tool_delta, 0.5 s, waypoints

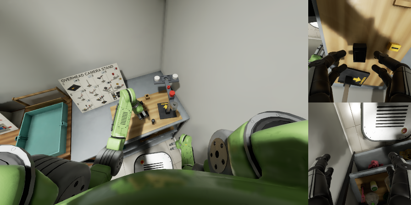R 223 1012 147, 0 100 0, -99 0 -13, 126, tips 18 -74 147, 18 74 147, -18 74 147, -18 -74 147. L -94 692 334, 18 98 10, -46 0 89, 61, tips 19 39 147, 18 -38 146, -18 -38 146, -18 38 146. Base. Head -7 59. Camera 1660, 0 85 52, 100 0 0

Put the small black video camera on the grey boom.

R500499500t500500500i500500500m500500500r500500500 L491500530500500500488t500497500i500502500m500502500r500498500 B500499499
